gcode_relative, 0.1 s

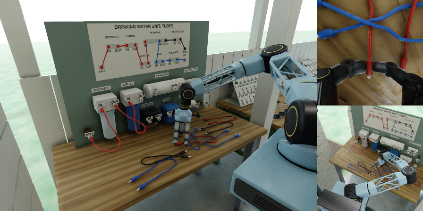R 666 -79 32, 9 8 -99, -71 71 -1, 8, tips 0 -18 157, 30 125 157, 0 13 159, -30 125 156. Base. Camera 8 627 636, 71 -58 -39, -64 -76 -3

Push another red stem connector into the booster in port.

G91 G1 X-1.6 Y0.1 Z21.9 A0.8 B-0.8 C-1.7 S0.0
